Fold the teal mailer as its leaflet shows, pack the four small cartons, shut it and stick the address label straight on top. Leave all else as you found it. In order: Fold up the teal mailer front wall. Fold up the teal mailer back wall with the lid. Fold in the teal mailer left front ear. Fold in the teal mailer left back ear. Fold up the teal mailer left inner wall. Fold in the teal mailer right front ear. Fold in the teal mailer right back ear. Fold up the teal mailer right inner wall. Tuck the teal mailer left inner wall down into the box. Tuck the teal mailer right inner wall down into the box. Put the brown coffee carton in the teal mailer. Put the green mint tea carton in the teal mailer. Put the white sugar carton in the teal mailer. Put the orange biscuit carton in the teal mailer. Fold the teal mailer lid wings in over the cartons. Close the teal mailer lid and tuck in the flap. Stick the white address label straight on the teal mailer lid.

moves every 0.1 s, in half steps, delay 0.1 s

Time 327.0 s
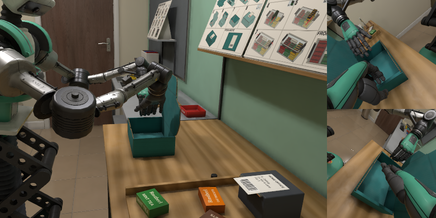C516 R490585490502600491479509597030t556603575i527643597m504653602r482645597l461622587e451547403 L479589546500600500480500598021t515471624i521435625m504436625r487434622l472433609e400564586

R496570550
R496572552
R494570554
R493566556e503520543
R489562557
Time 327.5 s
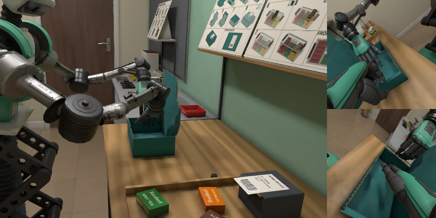C516 R488602503501600491479509597030t556604575i527643597m505653602r482645597l460623585e451554413 L479589546500600500480500598021t515471624i521435625m504436625r487434622l472433609e400564586

R489554555
R492536537
hold
hold
hold
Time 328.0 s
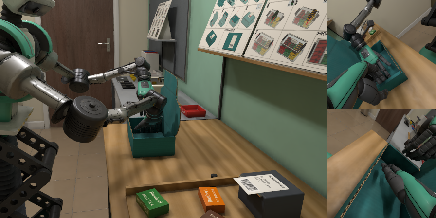C516 R486612512501600491479509597030t556604575i527643597m505653602r482645597l460623585e452557422 L479589546500600500480500598021t515471624i521435625m504436625r487434622l472433609e400564586

hold
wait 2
R502498500
hold
R500498500
hold
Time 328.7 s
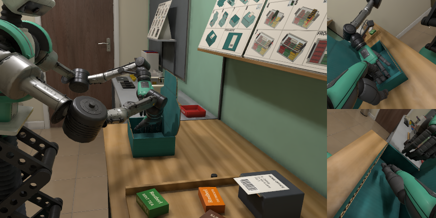C516 R487611512502600491479509597030t556604575i527643597m505653602r482645597l460623585e452557422 L479589546500600500480500598021t515471624i521435625m504436625r487434622l472433609e400564586

L500500500
R500498502 L500508500
R499498506 L502516500
R497498510 L500520500
R497500512 L500516500
R497500512 L500518502m499498501
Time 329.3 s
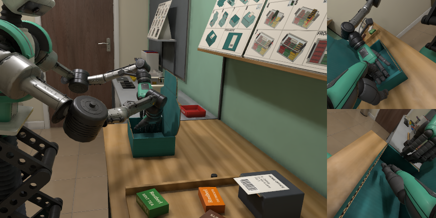C516 R486611513502600491479509597030t556604575i527643597m505653602r482645597l460623585e452557423 L480591546501600500480500598020t515471624i521435625m504437624r487434622l472433609e400564585

R499502512 L500522504
R501504510 L500526504m499496503
R501506508 L500526504
R499506506m499501500 L500524504
Rm499501499 Lm500490506
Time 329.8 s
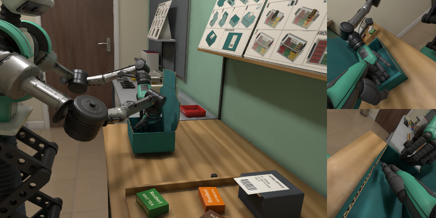C516 R486612515502600491479509597029t556604575i527643597m505652603r482645597l460623585e452557425 L480592545502600500481501598017t515471624i521435625m504443620r487434622l472433609e399565585

L499522506m500488507
Lm499485508
Rm499502497 Lm499484509
R502502502 Lm499482510
Rm499503497 Lm499481510
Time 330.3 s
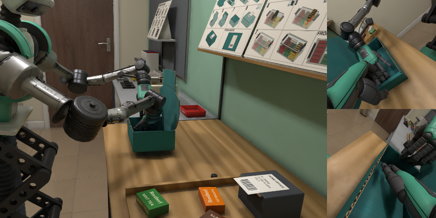C516 R486612516502600492479508597029t556604575i527643597m504652604r482645597l460623585e452558425 L480592546502600500480501598017t515471624i521435625m504443620r487434622l472433609e399565585

Rm499502498 Lm499480510
Rm499503497 Lm499480509
Rm500504496 Lm499481509
Lm499481509
Rm500504495
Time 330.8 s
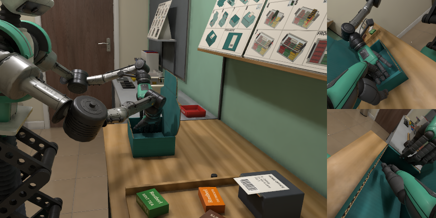C516 R486612515502600491479509597029t556604575i527643597m504652604r482645597l460623585e452558425 L480592545502600499481501598020t515471624i521434625m504438622r487434622l472433609e399565585

R502500502m500502497
R503496492 Li500502500
R506494487m500505494 Lm498482508
R505496489m500503496
R504500496m500499500 L500530504
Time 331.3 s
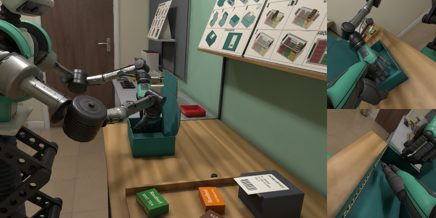C516 R486611513502600491479509597031t556604575i527643597m504655600r482645597l460623585e452557423 L480591546502600499481502598021t515471624i521434626m504437623r487434622l472433609e399565585

R504502500m500498503 Li500503500
hold
Li500503499
Rm500499500
R506504503m500499500
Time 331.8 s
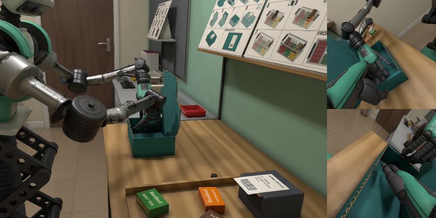C516 R486611513502600491479509597030t556604575i527643597m504654602r482645597l460623585e452557423 L480591546502600499481502598020t515471624i521435626m504437623r487434622l472433609e399565585

Lm499482508
R506504503
hold
hold
hold
R509472471 L500516504
